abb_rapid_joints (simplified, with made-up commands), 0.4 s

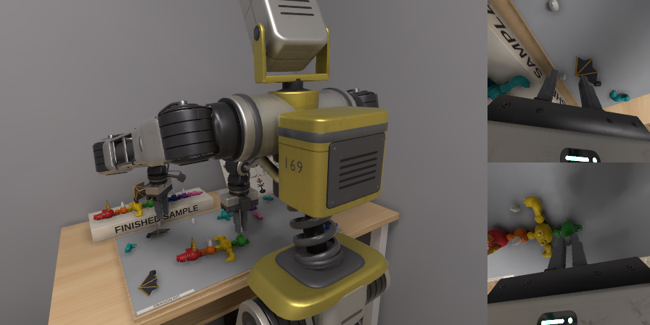R joints 77 15 -108 112 -111 75 -78, 295 -4 73, 0 1 -100, -1 -100 -1, 12. L joints 75 24 -93 58 -97 75 -95, 556 177 72, -1 0 -100, -76 65 0, 39. Torso joints 432. Base. Camera -405 377 516, 83 -48 -27, -51 -86 -4
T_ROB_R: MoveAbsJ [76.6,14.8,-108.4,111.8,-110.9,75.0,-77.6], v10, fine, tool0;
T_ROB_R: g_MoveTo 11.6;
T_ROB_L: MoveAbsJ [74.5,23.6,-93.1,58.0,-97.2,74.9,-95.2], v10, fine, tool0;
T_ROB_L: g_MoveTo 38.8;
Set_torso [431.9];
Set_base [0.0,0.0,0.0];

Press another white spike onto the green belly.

T_ROB_R: g_MoveTo 0.0;
T_ROB_L: MoveAbsJ [74.4,19.6,-92.7,46.8,-95.3,74.7,-121.3], v150, fine, tool0;
